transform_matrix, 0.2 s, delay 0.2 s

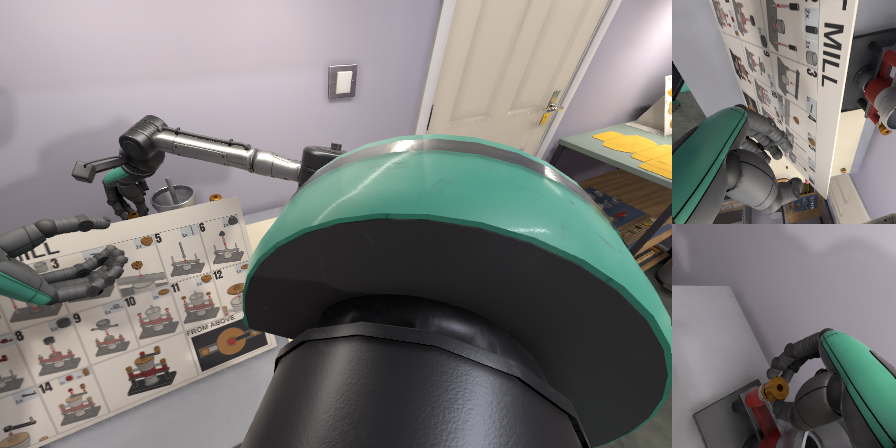R 599 -467 156, 3 0 -100, 98 -17 3, 17, tips 8 30 124, 30 60 126, 11 64 125, -10 42 62, -22 41 56. L 419 -286 283, -27 -95 -17, 1 -18 98, 30, tips 15 -24 124, 21 -69 126, 4 -69 125, -12 -70 122, -28 -72 109. Base. Head -73 38. Camera 44 -83 565, 20 -76 -62, -96 -29 4
right matrix: 0.171 0.985 0.032 0.599 0.985 -0.171 0.005 -0.467 0.010 0.031 -0.999 0.156; gripper: 0.017; thumb: 0.008 0.030 0.124; index: 0.030 0.060 0.126; middle: 0.011 0.064 0.125; ring: -0.010 0.042 0.062; little: -0.022 0.041 0.056
left matrix: 0.962 0.012 -0.274 0.419 -0.267 -0.183 -0.946 -0.286 -0.062 0.983 -0.172 0.283; gripper: 0.030; thumb: 0.015 -0.024 0.124; index: 0.021 -0.069 0.126; middle: 0.004 -0.069 0.125; ring: -0.012 -0.070 0.122; little: -0.028 -0.072 0.109
base: 0.000 0.000 0.000
head: -1.279 0.660

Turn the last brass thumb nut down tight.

right matrix: 0.171 0.985 0.032 0.599 0.985 -0.171 0.005 -0.466 0.010 0.031 -0.999 0.156; gripper: 0.004; thumb: 0.019 0.041 0.122; index: 0.023 0.056 0.124; middle: 0.006 0.055 0.123; ring: -0.010 0.042 0.063
left index: 0.021 -0.068 0.125; little: -0.027 -0.072 0.109
